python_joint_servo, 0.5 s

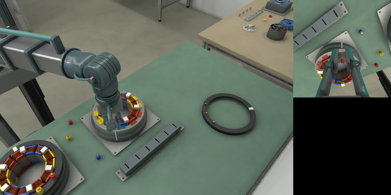R joints -18 99 102 102 0 -99 48, 677 197 185, 1 0 -100, -51 -86 0, 15. Torso joints 658. Base. Camera 1066 -15 767, -51 47 -73, 69 73 -1
arm.servo_j([-0.305, 1.729, 0.102, 0.102, -0.004, -1.724, 0.838])
arm.gripper.move(0.015)
torso.move(0.658)
base.move(0.000, 0.000, 0.000)

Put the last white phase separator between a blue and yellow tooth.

arm.servo_j([-0.366, 1.777, 0.079, 0.079, -0.006, -1.779, 1.348])
arm.gripper.move(0.000)
